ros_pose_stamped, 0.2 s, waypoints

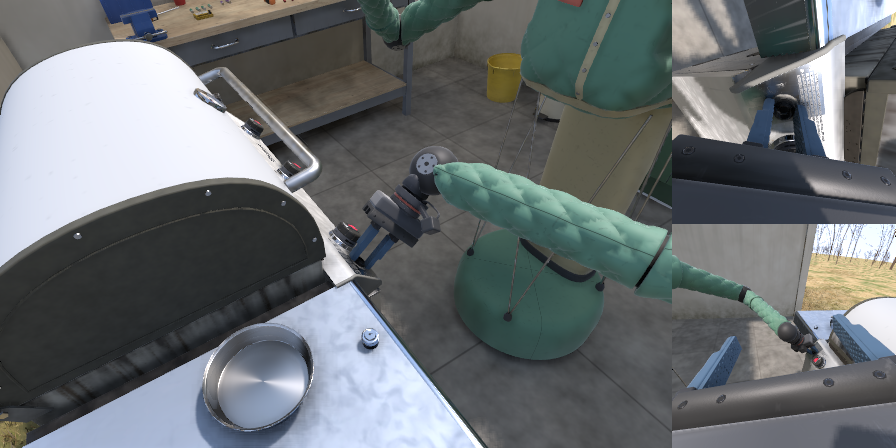R 495 -252 1247, 27 96 -7, 92 -23 32, 110. L 789 100 885, 77 0 -64, 58 -44 69, 25. Camera 1035 540 1456, -30 -66 -69, -87 49 -9
right_pose: {position: {x: 0.4950, y: -0.2516, z: 1.2465}, orientation: {x: -0.501, y: -0.532, z: -0.603, w: 0.318}}
right_gripper: {position: 0.1100}
left_pose: {position: {x: 0.7888, y: 0.1000, z: 0.8846}, orientation: {x: 0.770, y: 0.478, z: 0.360, w: 0.223}}
left_gripper: {position: 0.0245}

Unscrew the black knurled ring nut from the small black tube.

right_pose: {position: {x: 0.4951, y: -0.2515, z: 1.2465}, orientation: {x: -0.501, y: -0.533, z: -0.603, w: 0.317}}
left_pose: {position: {x: 0.7888, y: 0.0999, z: 0.8843}, orientation: {x: 0.769, y: 0.479, z: 0.359, w: 0.223}}
left_gripper: {position: 0.0345}
